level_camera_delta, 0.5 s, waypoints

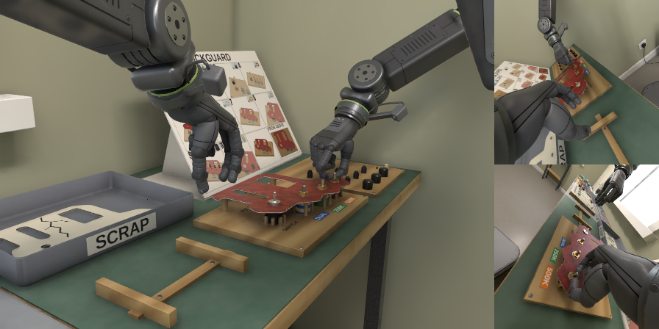R 158 243 777, -4 100 -3, -77 -5 -64, 3, tips 15 29 90, 15 51 90, 5 36 57, -8 34 51, -18 33 46. L -38 164 532, 0 100 0, -52 0 -85, 40, tips 13 -13 104, 20 -66 105, 6 -65 105, -8 -34 56, -18 -33 50. Base. Camera 273, 0 26 96, 100 -1 0

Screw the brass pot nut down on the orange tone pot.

R500500499499521502506t500496500i500503500m500500501r500500502l500499501 L500500500500502500499t500500500i500501500m500499500r499500499l500500500 B500500500
